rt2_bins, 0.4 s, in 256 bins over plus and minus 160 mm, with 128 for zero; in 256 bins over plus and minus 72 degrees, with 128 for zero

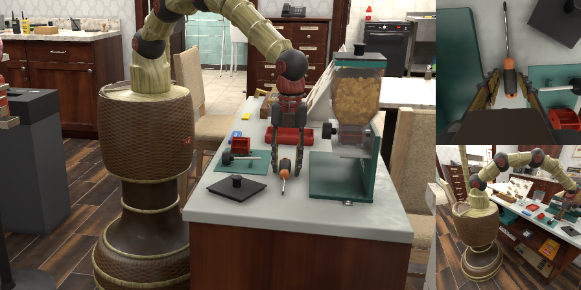R 735 -329 785, 0 1 -100, -96 -29 0, 46. Base. Camera 1109 -1416 1241, -45 83 -33, 88 48 0

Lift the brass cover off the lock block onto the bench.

0 124 128 177 128 128 128 167 128 128 128
